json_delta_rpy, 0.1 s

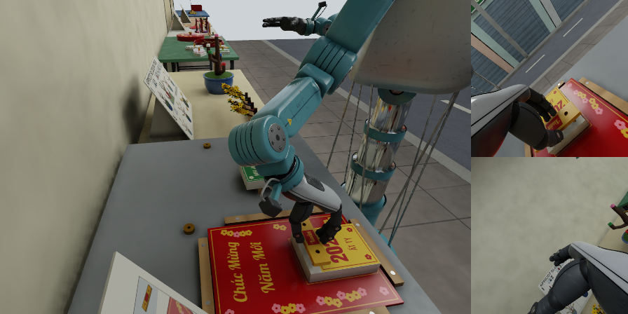R 464 -94 340, 7 100 3, 100 -7 1, 96, tips 15 -12 123, 21 106 124, 4 106 125. L 43 591 74, -2 2 -100, 75 67 0, 26, tips 15 -27 124, 24 -67 125, 6 -67 125. Base. Camera -23 948 459, 46 -71 -54, -84 -55 0

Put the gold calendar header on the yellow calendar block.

{"left": {"position": {"x": -0.3, "y": 0.0, "z": -2.1}, "rotation": {"roll": -0.1, "pitch": 0.4, "yaw": 0.0}, "grip": 0.11}}
